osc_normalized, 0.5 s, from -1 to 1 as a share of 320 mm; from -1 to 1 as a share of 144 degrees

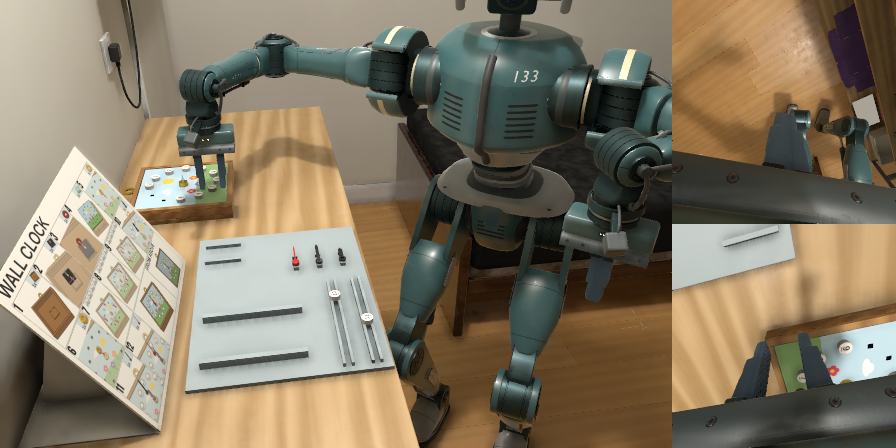R 325 -512 101, 0 -1 -100, 60 -80 1, 31. L 421 260 148, -1 0 -100, -8 -100 0, 0. Base. Camera 1197 288 690, -74 -43 -52, -48 87 -3

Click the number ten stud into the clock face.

[0.154, 0.420, 0.004, 0.000, 0.000, 0.000, 0.44, 0.000, 0.000, 0.000, 0.000, 0.000, 0.000, 1.00, 0.000, 0.000, 0.000]
